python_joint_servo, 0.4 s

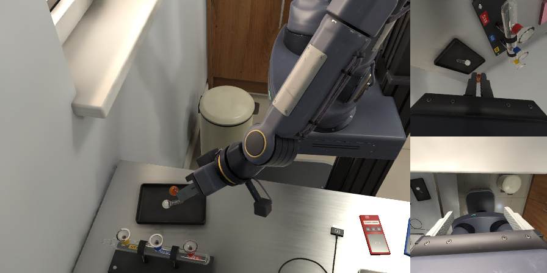R joints -51 24 -9 70 -11 99 42, 377 3 388, 0 0 -100, 0 -100 0, 110. L joints 60 6 4 125 63 27 19, 356 448 113, 64 -5 -76, 55 72 42, 8. Torso joints 534. Camera 276 886 777, 6 -66 -75, -100 -9 -1
right.servo_j([-0.889, 0.426, -0.149, 1.224, -0.195, 1.735, 0.737])
right.gripper.move(0.110)
left.servo_j([1.043, 0.099, 0.069, 2.180, 1.104, 0.472, 0.338])
left.gripper.move(0.008)
torso.move(0.534)

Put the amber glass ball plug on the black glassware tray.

right.servo_j([-0.889, 0.426, -0.149, 1.227, -0.196, 1.732, 0.737])
left.servo_j([1.189, 0.255, 0.128, 2.281, 1.594, 0.530, 0.250])
left.gripper.move(0.000)
